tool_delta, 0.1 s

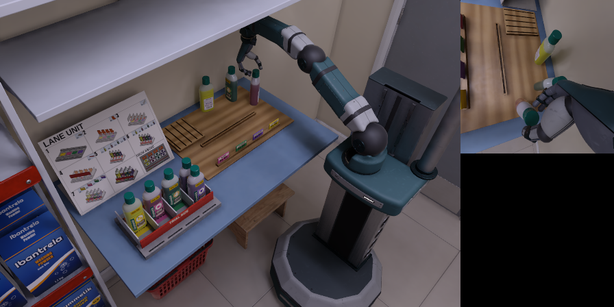R 114 974 1438, 59 80 -9, -79 60 12, 43, tips 15 17 124, 21 75 125, 4 75 125. Base. Camera 2022, 1 72 69, 100 -1 0

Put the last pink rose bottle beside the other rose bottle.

R500507510500500500492t500504500i500495500m500496500 B500500500
